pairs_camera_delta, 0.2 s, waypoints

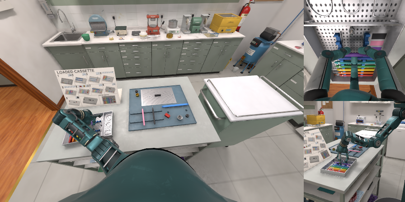R -419 176 704, -9 64 76, -31 71 -64, 20, tips 0 -20 153, 17 10 153, -13 8 154. Base. Camera 693, 0 -63 -78

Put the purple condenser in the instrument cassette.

position x=+0 y=+0 z=+0 grip=+3 thumb thumb_x=+0 thumb_y=-2 thumb_z=+0 index index_x=+2 index_y=+1 index_z=+0 middle middle_x=-2 middle_y=+1 middle_z=+0
